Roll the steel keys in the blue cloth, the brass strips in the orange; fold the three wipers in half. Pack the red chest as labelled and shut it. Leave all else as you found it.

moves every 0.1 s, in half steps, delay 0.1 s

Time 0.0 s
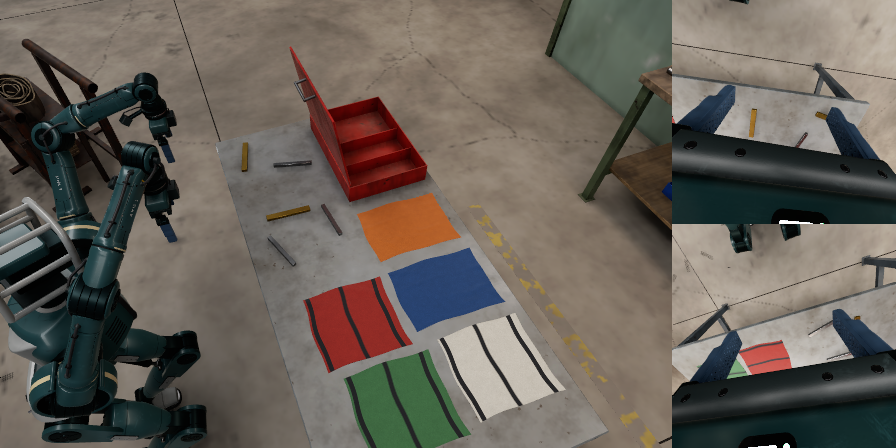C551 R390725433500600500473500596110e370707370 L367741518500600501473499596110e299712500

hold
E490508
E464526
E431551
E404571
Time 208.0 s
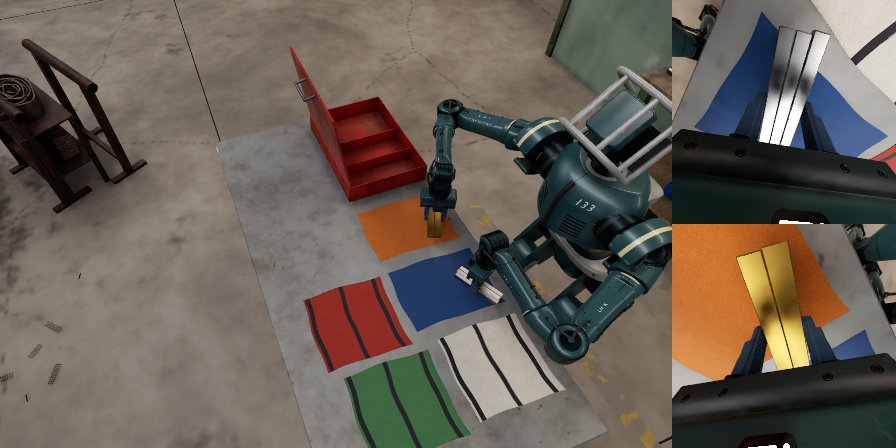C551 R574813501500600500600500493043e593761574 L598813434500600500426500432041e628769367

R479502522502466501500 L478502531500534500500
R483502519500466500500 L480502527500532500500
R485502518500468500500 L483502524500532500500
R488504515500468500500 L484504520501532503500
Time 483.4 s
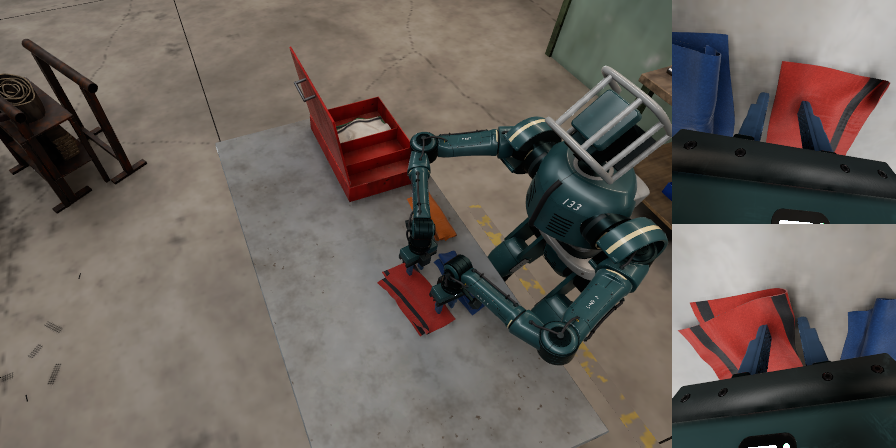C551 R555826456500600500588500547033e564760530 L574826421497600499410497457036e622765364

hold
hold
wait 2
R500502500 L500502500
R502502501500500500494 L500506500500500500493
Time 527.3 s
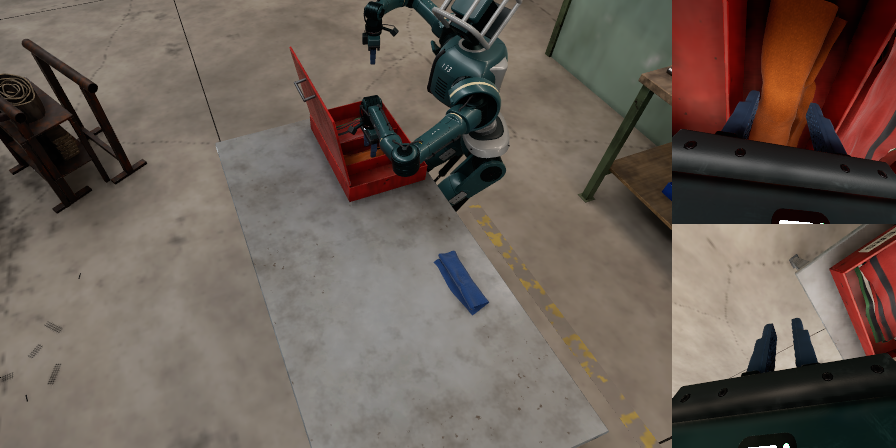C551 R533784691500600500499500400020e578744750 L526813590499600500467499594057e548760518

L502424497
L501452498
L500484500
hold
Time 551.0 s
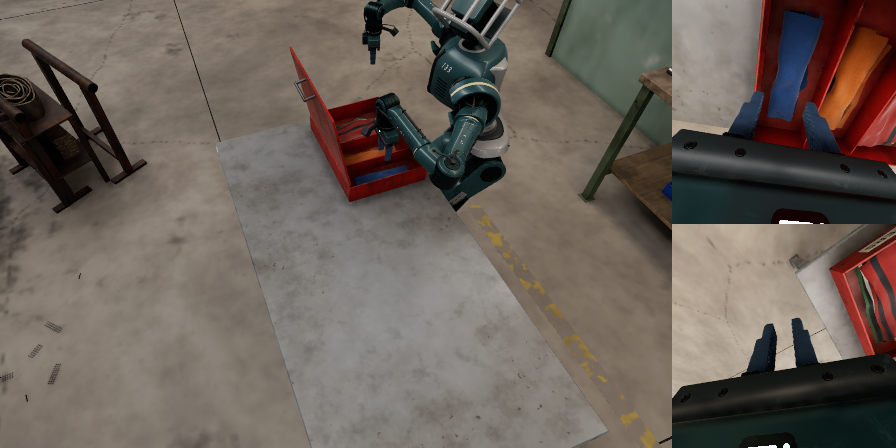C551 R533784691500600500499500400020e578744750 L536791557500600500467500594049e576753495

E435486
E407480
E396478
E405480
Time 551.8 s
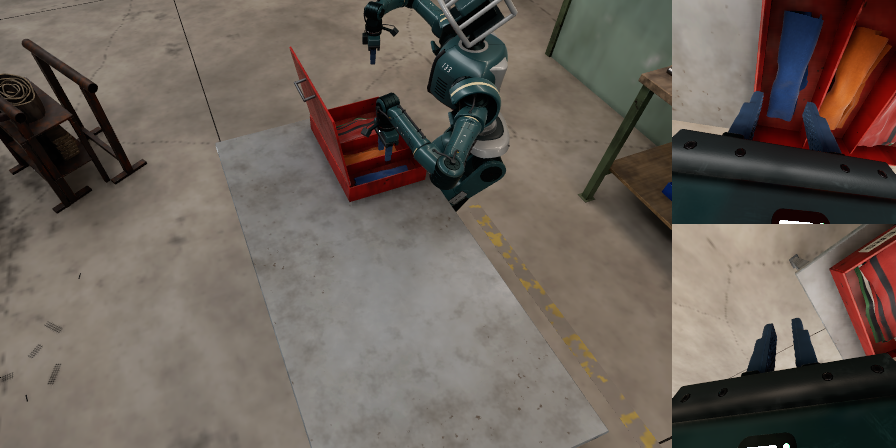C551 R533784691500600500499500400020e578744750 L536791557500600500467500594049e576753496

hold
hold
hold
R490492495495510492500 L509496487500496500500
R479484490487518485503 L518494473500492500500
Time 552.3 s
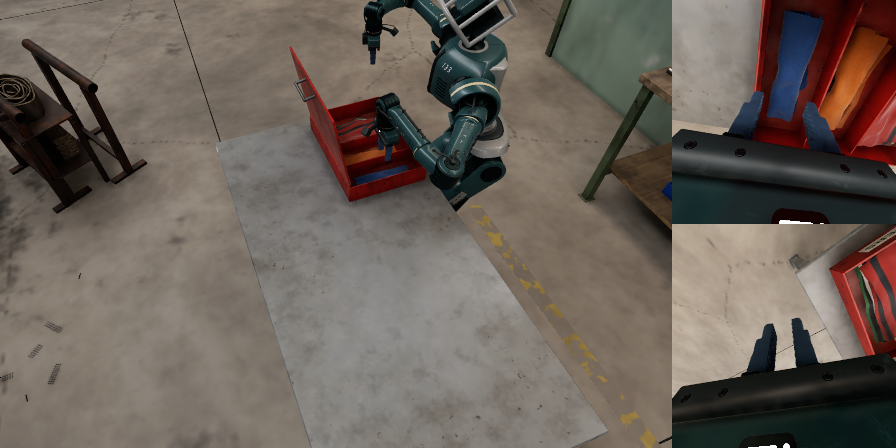C551 R532782690504600497494497400020e577744750 L538791555500600500465500594049e578753495

R475480486483520483500 L522492468500490500500
R475480486483520483503 L522492470500490498500
R473480486483520483500 L522492470500490500500
R471480486485520483500 L522494472500492500500
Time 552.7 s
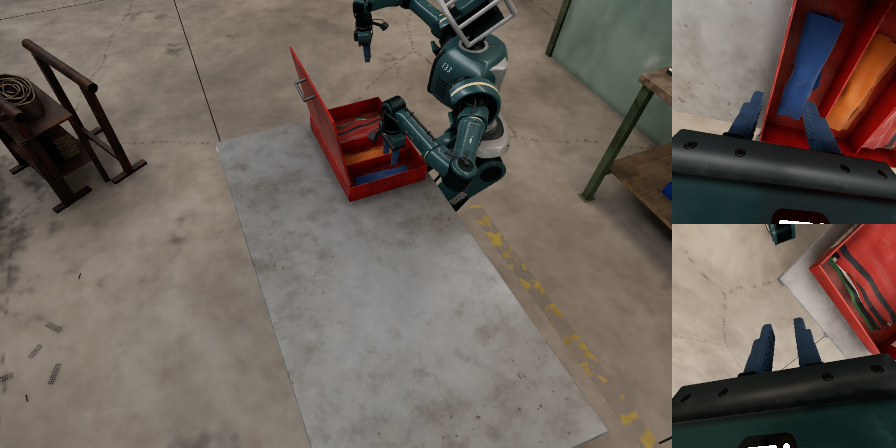C551 R526778687515597482478486403025e572743747 L543789548500600500458500591049e587751491

R471480486485520483500e479492486 L522494472500492500500
R469480484483520483500e477492484 L520492471500490500500
R467478484483520485500e477498484 L520494473500490500500
R467480486485520485504e479496484 L520494473500490498500
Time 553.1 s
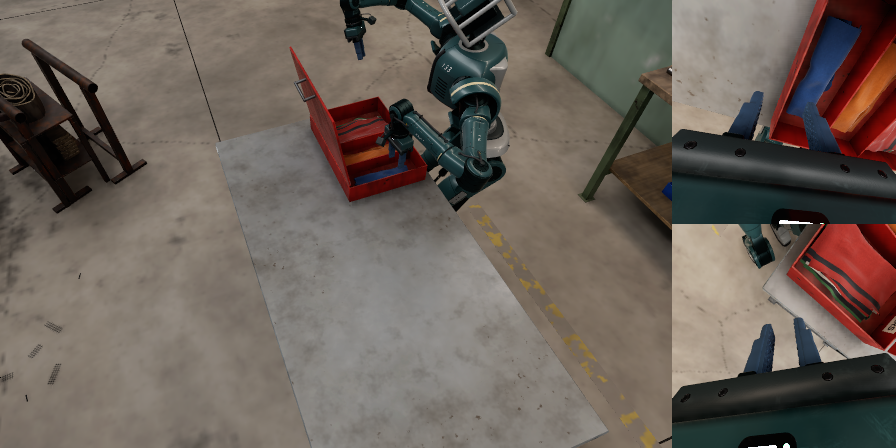C551 R520774684523592469463479409025e566742744 L547788543499600500452499588049e597750489

R465480483485520483500e477498482 L520494473500490498500
R465478483483522483503 L520494473500490500500
R463478483483520483500 L520494475500490500500
R463480483485520483500 L520496477498490500503
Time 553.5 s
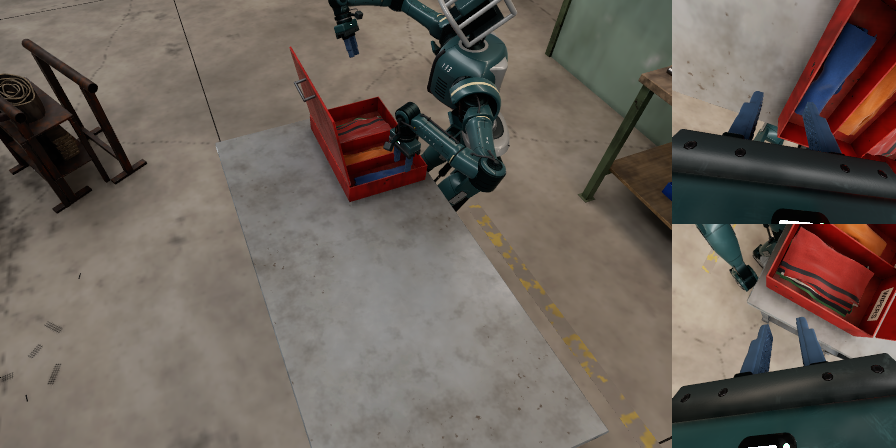C551 R511768680530583452445474421030e561742739 L552786536500600500445500583051e606749488

R461480481483520483500 L518496477498490500500
R459478479483522483503 L518496477500488500500
R458476477483522483500 L518494477500488500500
R458476475483522483500 L518494477500488500500
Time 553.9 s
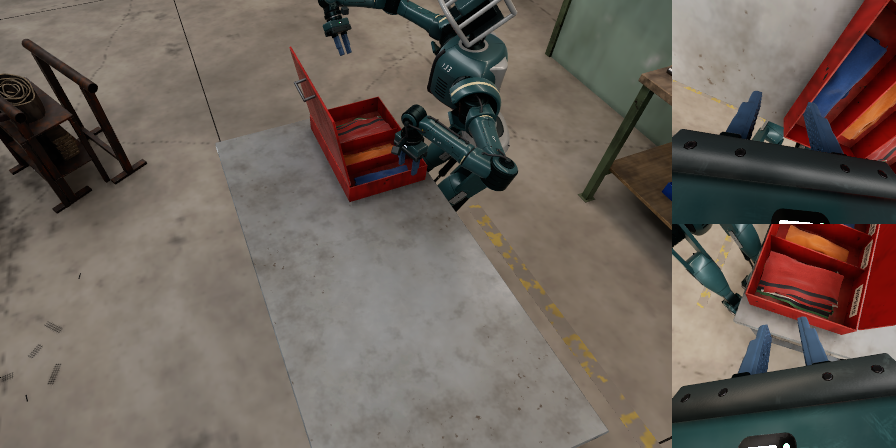C551 R503764676532573439431473433033e555743734 L555786532500600500438500579052e614748489

R456478475483522483500 L520496479500486500500
R454478473483522485500 L520496479500486500504
R452476470483522483500 L518496479500488500500e530506504
R452476470483522483504 L518496479500488500504
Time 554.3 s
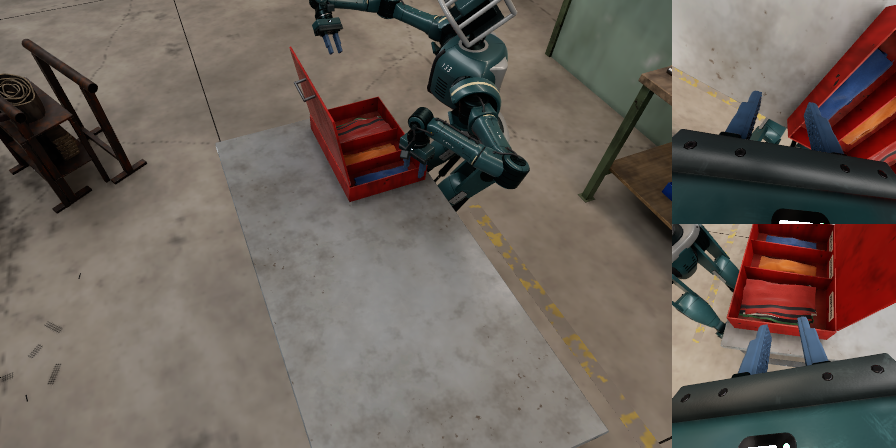C551 R491758669529558424416477451033e548744726 L560785527500600500430500571057e622748489

R450476470483520483500 L515496481500486500500
R452476470483520483505 L515496481500486500500
R452478468483522483500 L515498481500488498500
R452478468483522483500 L517498483500488498503
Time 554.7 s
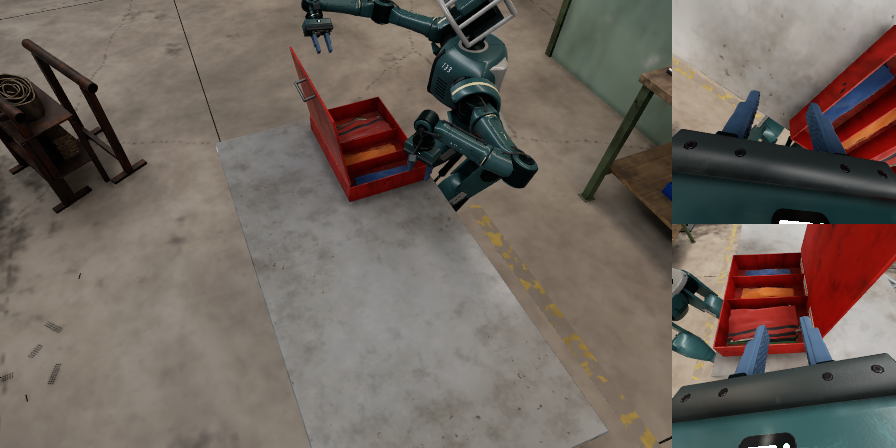C551 R482753663524545414408482465038e542744717 L563784523500600500424500565057e628748491

R452480468483522483500 L515500483500486500500
R454480469483522483503e481514459 L513500483500486500500
R456482469483522483500 L513500483500488500500
R456484469483522483500 L513500485500490500500
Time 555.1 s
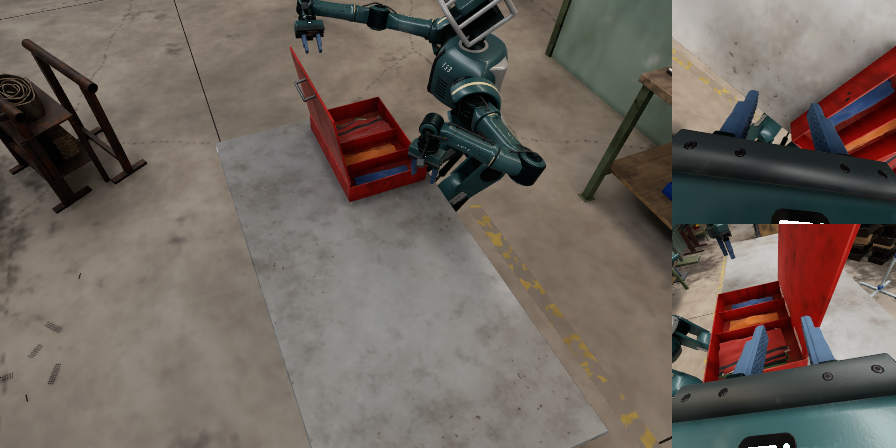C551 R472749657515531406402492482041e538746707 L566784519500600501418500557060e634747492

R456484469483522485500 L513500485498490500500
R458482467483520485500 L511500485498488500500
R458484467483520483500 L509500487500488500500
R458484465485520483503e494514471 L509500487500488500500
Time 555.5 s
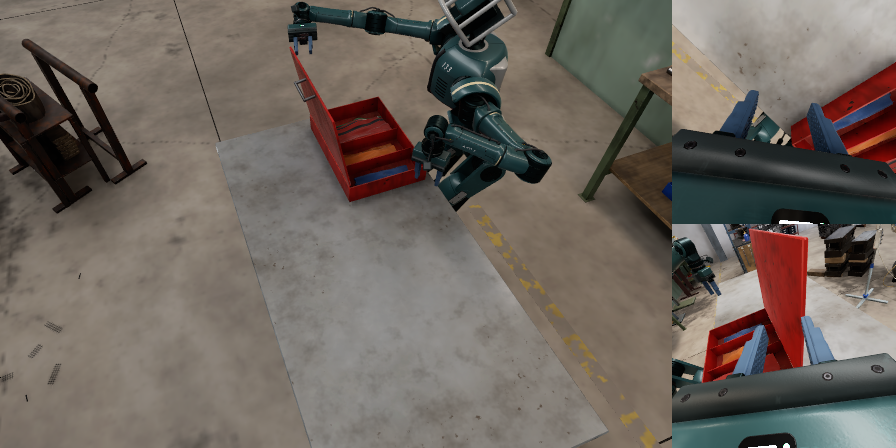C551 R462745648501516401400506500041e536747700 L569784516500600500413500549060e638747494

R460486465483522483500e495520482 L511500487500490500500
R462488469485520485500 L509500489500490500500e515488509
R477492480491512491500 L505500492
hold
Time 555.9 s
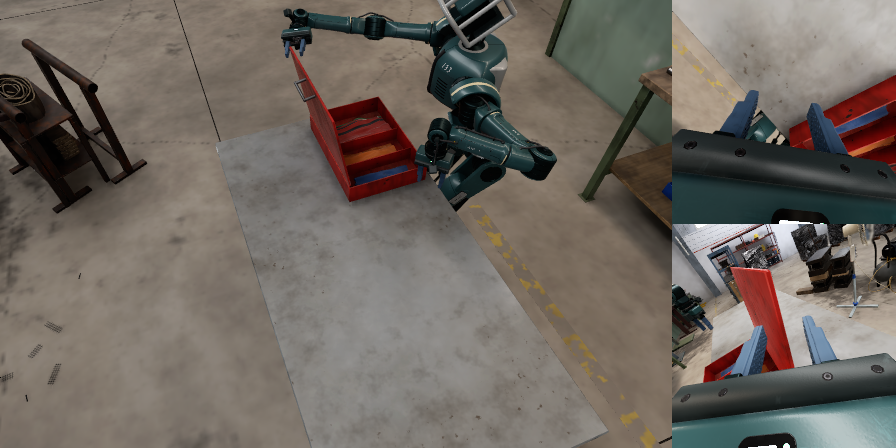C551 R456742643491507401402515510044e535750697 L570784514500600500410500544060e641745496

hold
hold
hold
hold
R501500486500498500497
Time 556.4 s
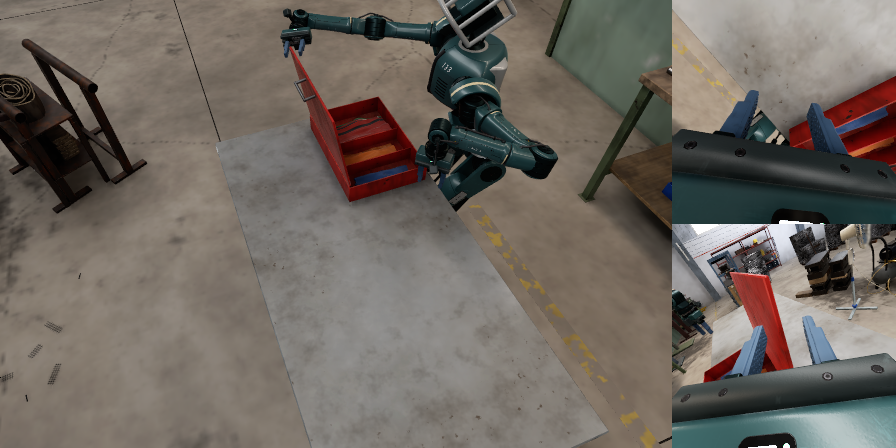C551 R456742643491507401402515510043e535750697 L571784514500600500410500544060e641745496

R504500472500494498496
R506500466500494500500
R506500470498494500495
R504500476498494500500
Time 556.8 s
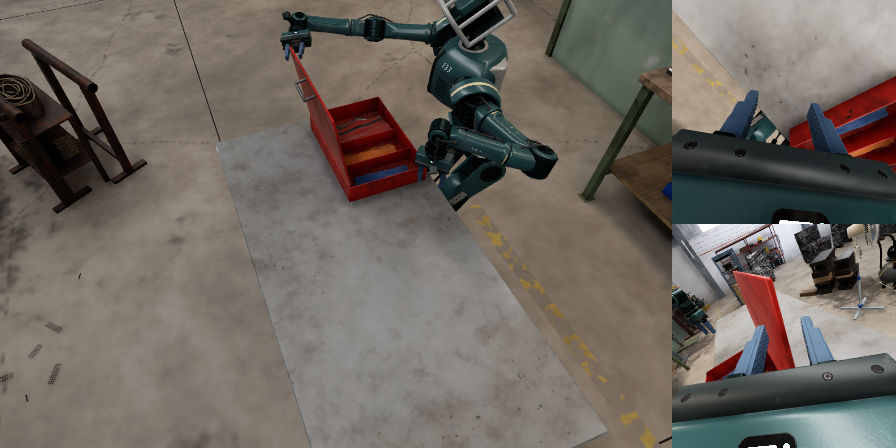C551 R457743637495507400401516506035e534748691 L571784514500600500410500544060e641745496

R504498474500496500495
R504500476500498500500
R503500480500498500495e499494484
R503502482500496500500e500490474
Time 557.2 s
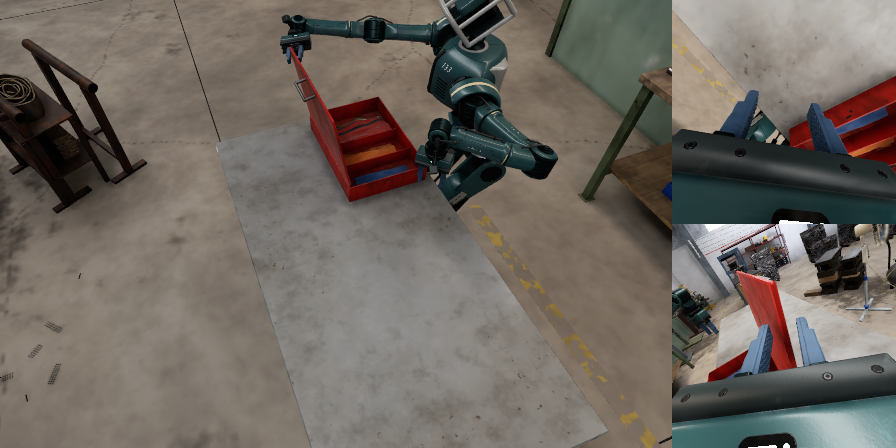C551 R457743632498506400401516503025e533746686 L570784514500600500410500544060e641745496

R505500480
R503500488
hold
hold
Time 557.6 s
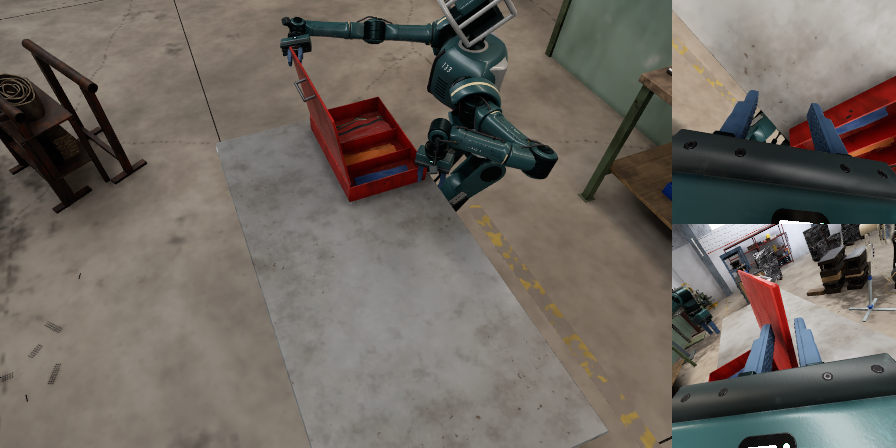C551 R458743629499506400401516502025e533746684 L571784514500600500410500544060e641745496

hold
hold
R504500502498498502500e501510512
R508498505498498506500
R512498507498498506500
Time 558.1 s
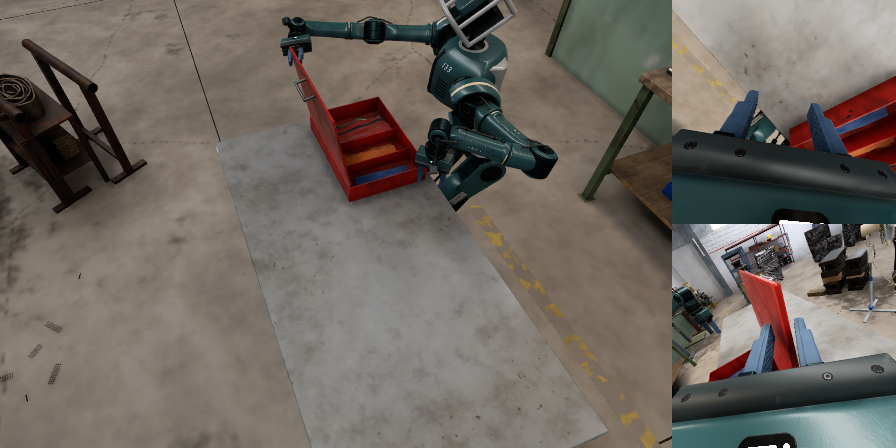C551 R459742629500505400401514501025e533749687 L570784514500600500410500544060e641745496

R518498507496496506500
R522496506495494508497
R525496508497496508500
R529496508497494510500
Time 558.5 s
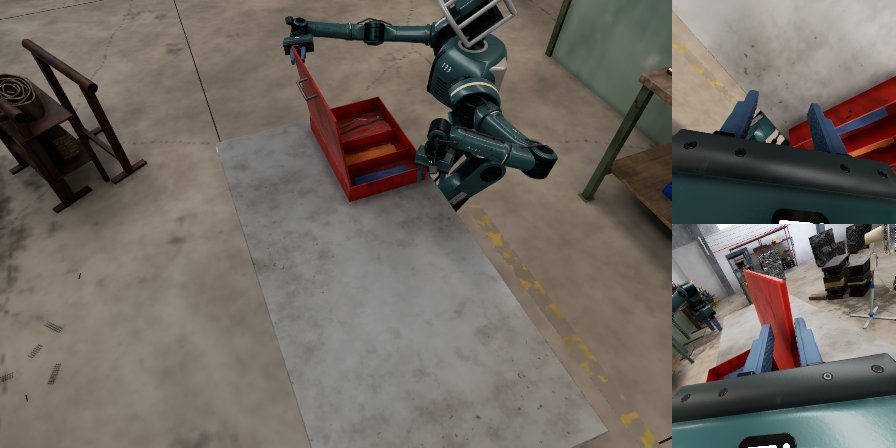C551 R463742631502503400400508498024e535755696 L570784514500600500410500544060e641745496

R533496508495492514500
R535496509495490514500
R537496509495492512500
R528498506497494508500
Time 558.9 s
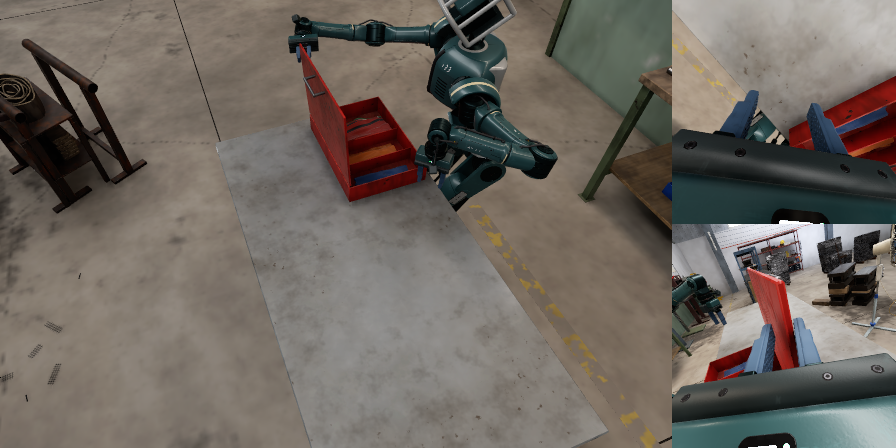C551 R469741634506499400400500494024e537760702 L570784514500600500410500544060e641745496

R514498501500496504497
hold
hold
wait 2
R524498502497496510500
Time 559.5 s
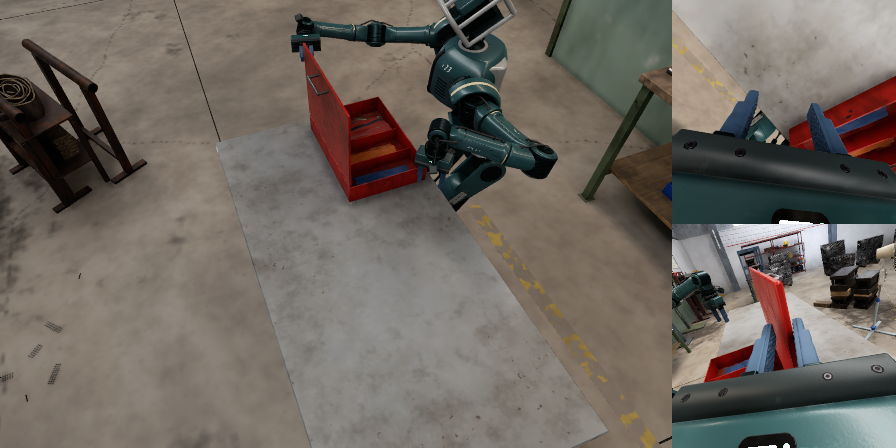C551 R469741634507500400400499493022e537760703 L570784514500600500410500544060e641745496

R543500509495492518500
R553502512495490520500
R553502512494490522497
R555504512494490524500
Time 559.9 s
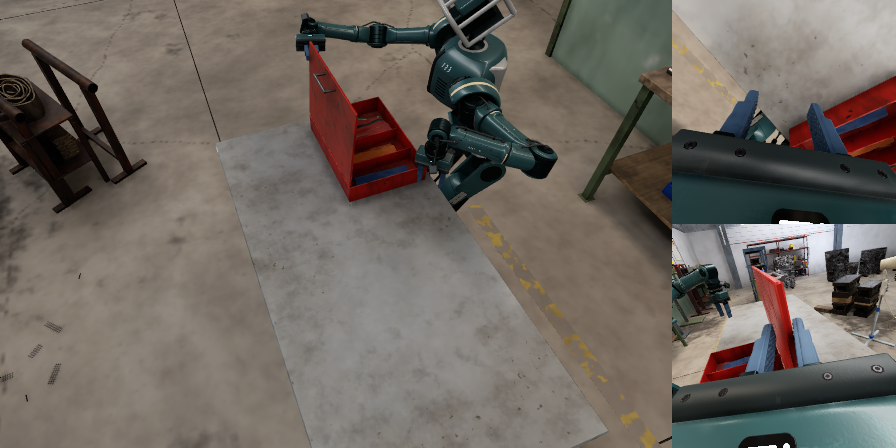C551 R478742637511497401402485489021e541767710 L570784514500600500410500544060e641745496

R557508512494490524500
R557510514494490524500
R555512514494490524500
R555516514494490524500
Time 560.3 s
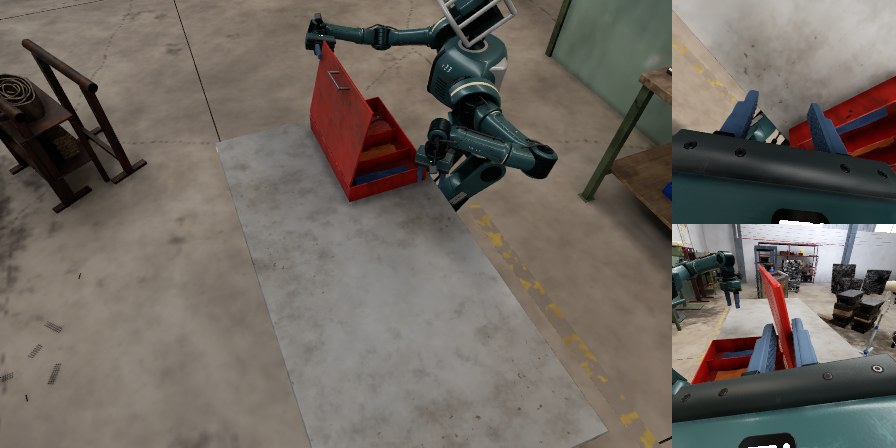C551 R487744640517495402406470486020e546774717 L570784514500600500410500544060e641745496

R555518514496490524497
R553520514496490524497e524520524
R551522514496490524500e524520522
R549526514496490524500e525522520
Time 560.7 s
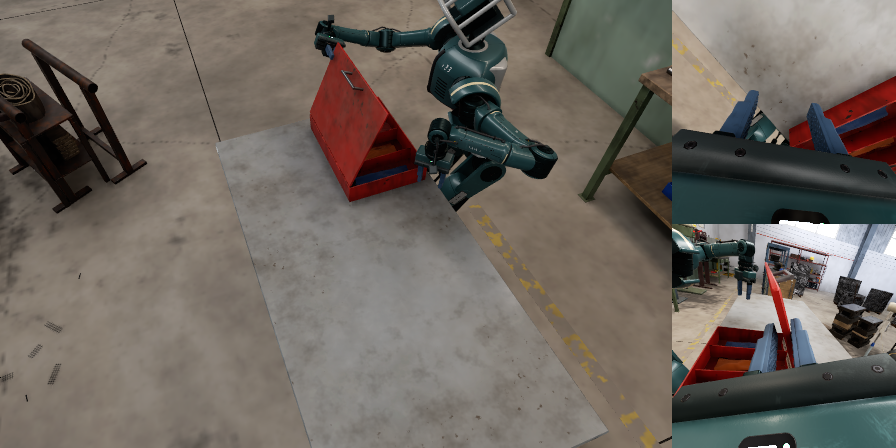C551 R499749644524495403414452481017e552779722 L570784514500600500410500544060e641744496

R547528513496490524500
R547530513496492524500
R545532513496492524500
R543534513496492524500
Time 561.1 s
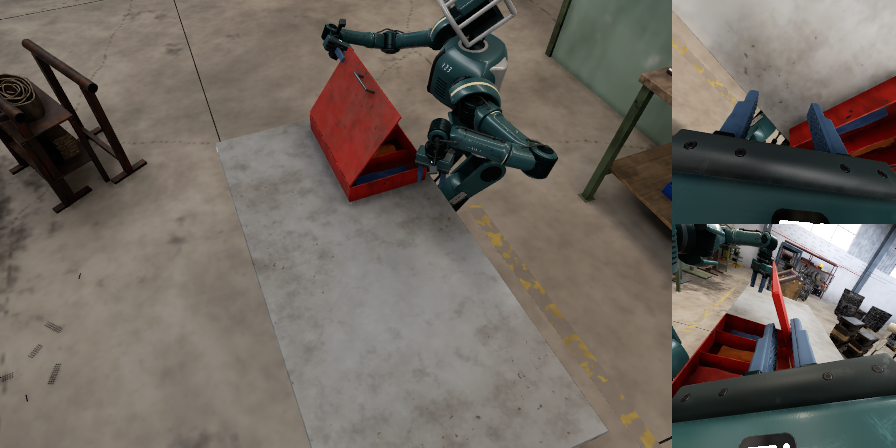C551 R507755647529497404424439479017e558784726 L570784514500600500410500544060e641745496

R541538513496494524500
R541540513498494524500
R537540513498494524500
R535542511496494524500
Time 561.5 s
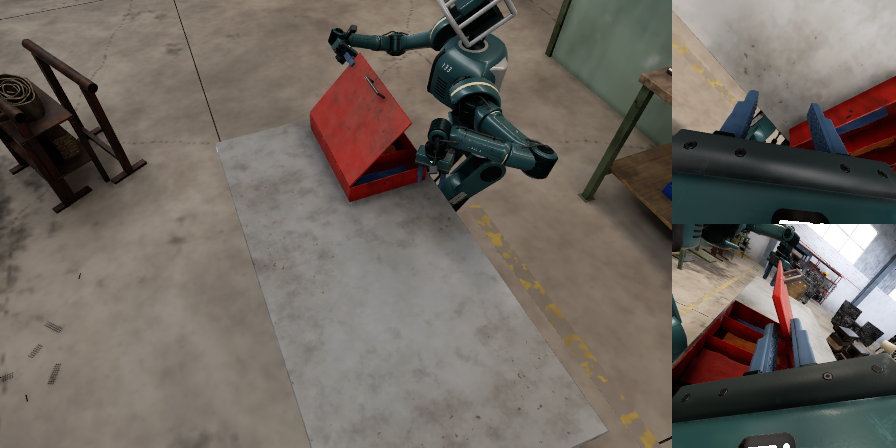C551 R516763650533501406437426478017e564789729 L570784514500600500410500544060e641745496

R535546511496494524500
R533544510498494522500
R529542510498496522500
R523540508499496520500
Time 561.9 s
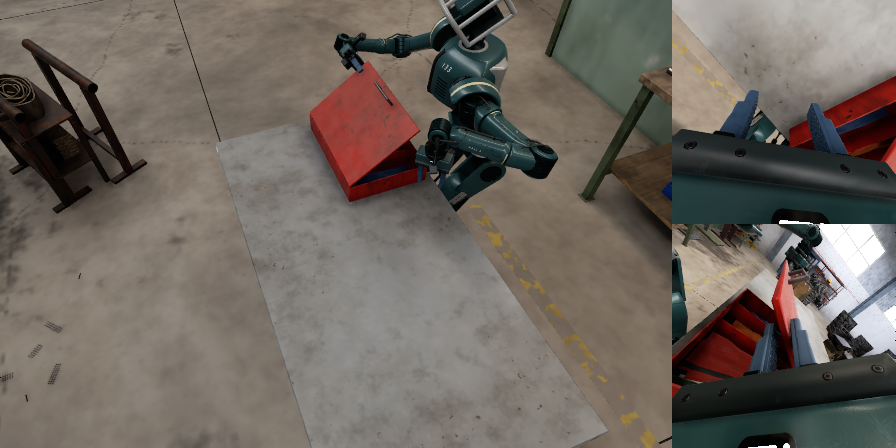C551 R523773652535505407454414478017e571793731 L570784514500600500410500544060e641745496

R520536507499496516500
R516532505499498514500
R514528505501498514500
R512526505501498514500e512500507
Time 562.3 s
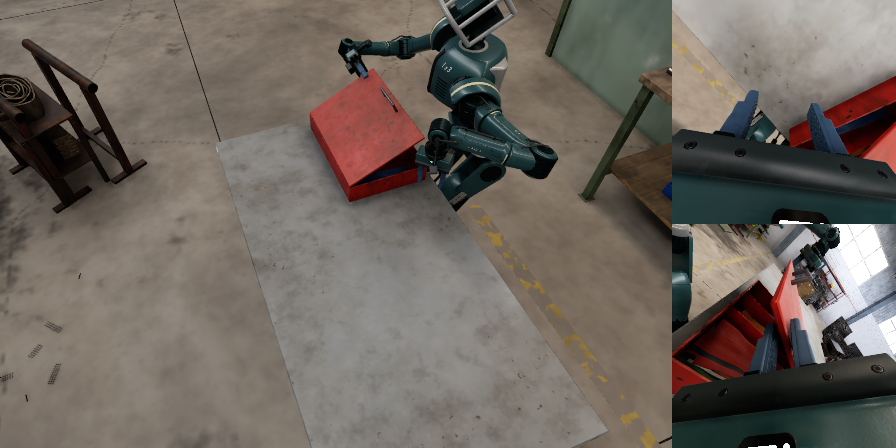C551 R527780653536507407463410478017e575795732 L570784514500600500410500544060e641745496

R512528505499498512500e512502507
R512528503499498512500
R510526503499498512500
R508524503499498510500
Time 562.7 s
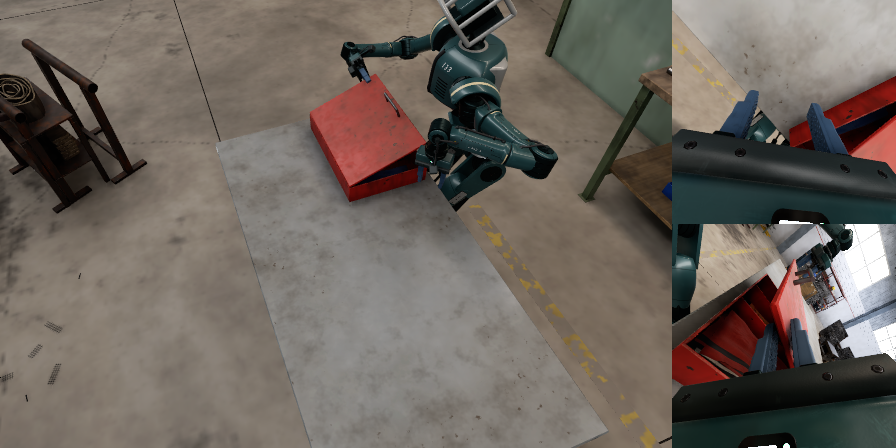C551 R529785654536511407473406479017e577796734 L571784514500600500410500544060e641745496

R508526503499498510500
R508524503499498512500
R506522502501498510500
R504514502502498506500
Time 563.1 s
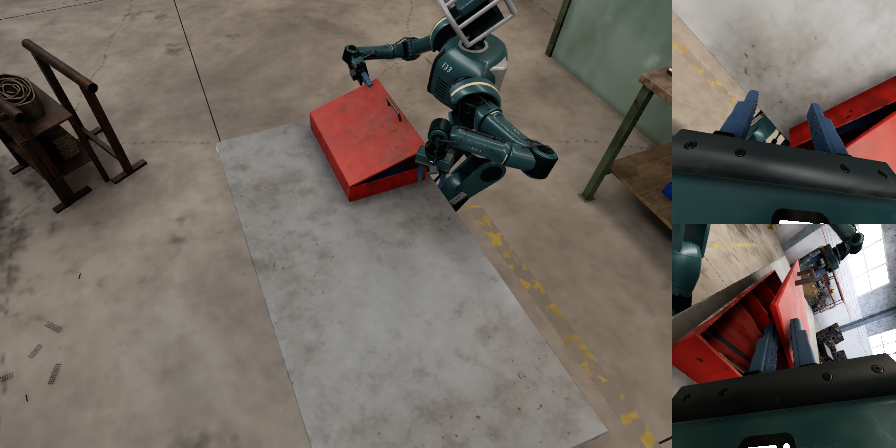C551 R530791655536513408481404479017e579798734 L570784514500600500410500544060e641745496

hold
R500500500500500500500
hold
R500502500502500500505
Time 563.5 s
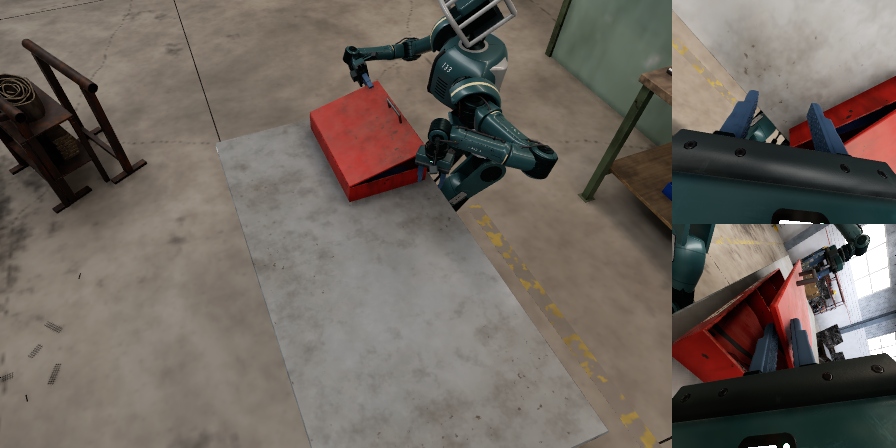C551 R531792655536514408482404479018e580798734 L571784514500600500410500544060e641745496

R502508504510498507500
R501512508519496511504
R501518512523494514500
R501522514523494514508
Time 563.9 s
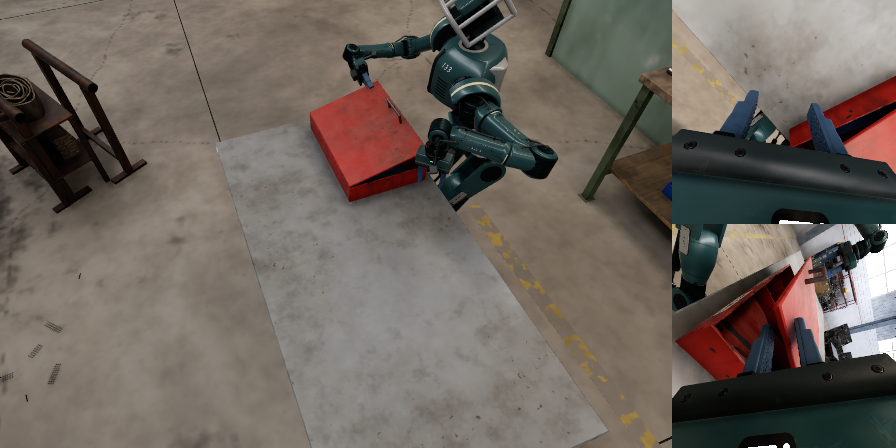C551 R531795657537529412491407465031e578795735 L571784514500600500410500544060e641745496

R499522516525494516500
R499522516527494516507
R499524514525494516500
R499524514523494516500
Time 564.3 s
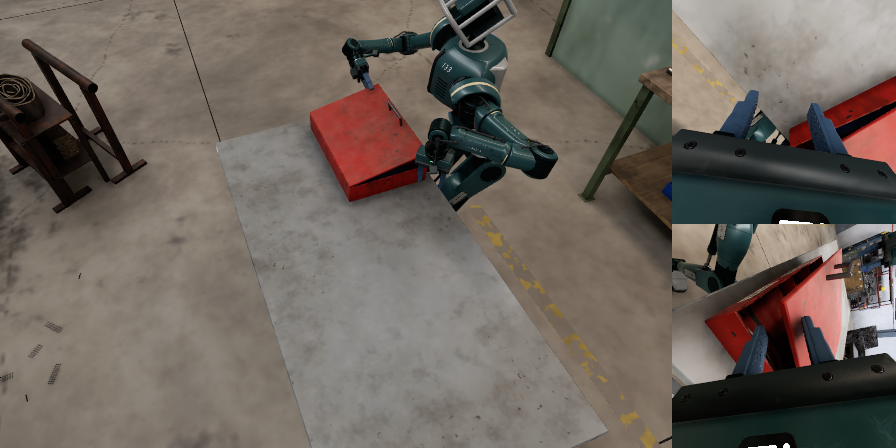C551 R531799659537547420502413450042e576791737 L571784514500600500410500544060e641745496

R499522512517496513500
R499520508509498511504
R500520504505500508500
R500518502505500508500
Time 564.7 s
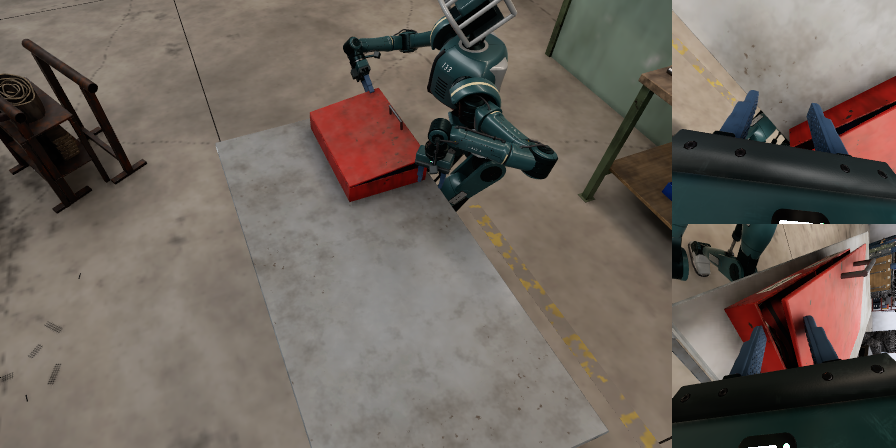C551 R531804661533558425511419442046e577790738 L571784514500600500410500544060e641745496

R500516502505500508500
R500518502505500508500
R500518502503498508500
R500516502500498506500
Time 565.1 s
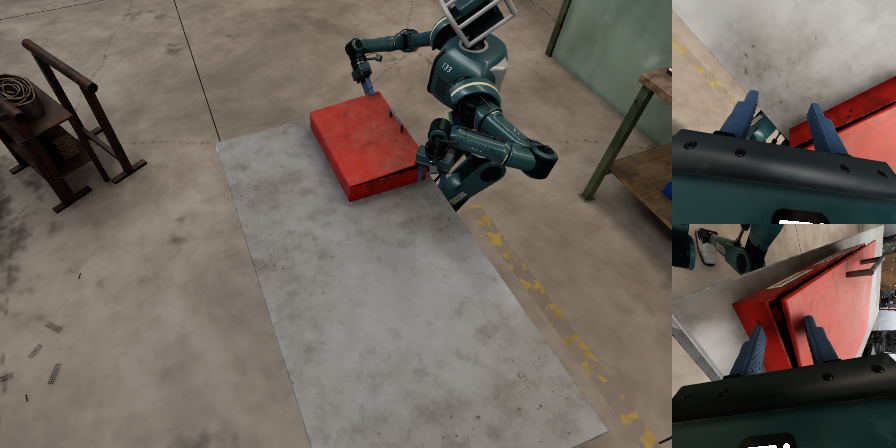C551 R531807661530562427516421440046e578790738 L571784514500600500410500544060e641745496

R500516500498500506500
R500516500498500506500
R500514500500500506503
R500514500500500504500
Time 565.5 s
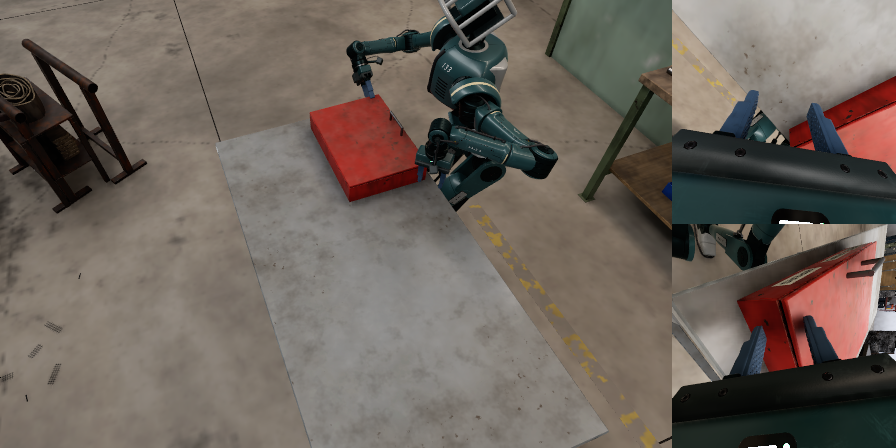C551 R530810661526562426520421442049e580791739 L570784514500600500410500544060e641745496

hold
R500508500500500500500 L500500500
hold
hold
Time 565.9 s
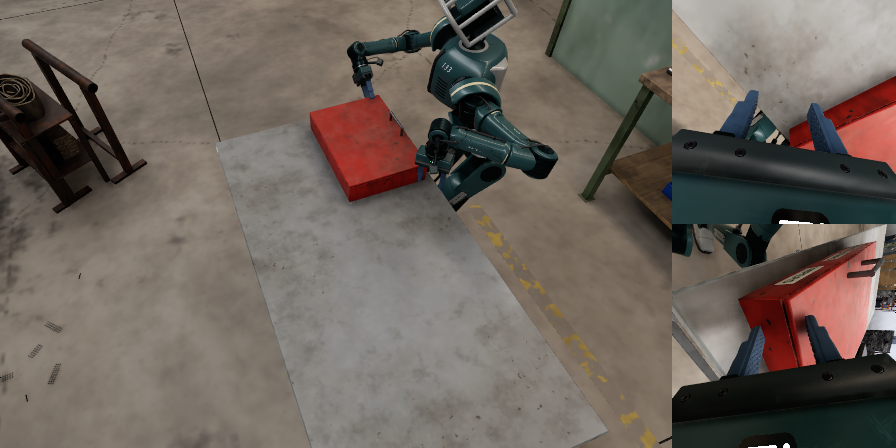C551 R530811661526561425521420443050e581792739 L571784514500600500410500544060e641745496

R500506500504500500497
hold
R500508500
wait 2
R500504502
R498500504502500500503
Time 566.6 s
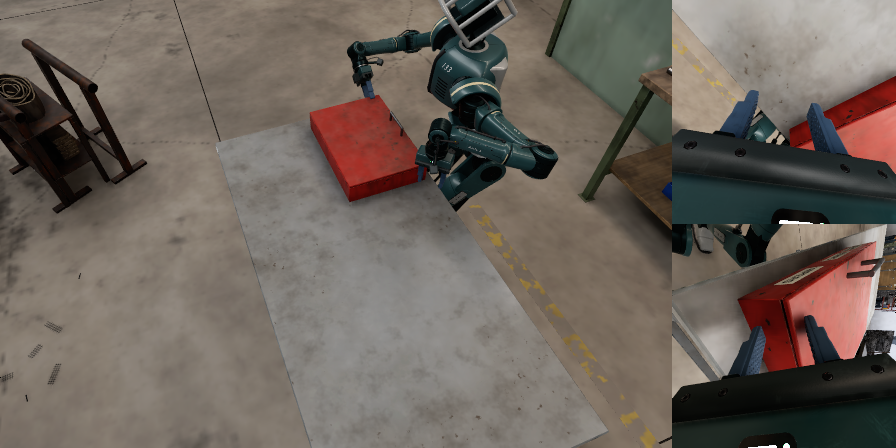C551 R530810661526561425521421443048e580792739 L571784514500600500410500544060e641745496

R498492506
R497484508
R497478508
R495476512502500500507
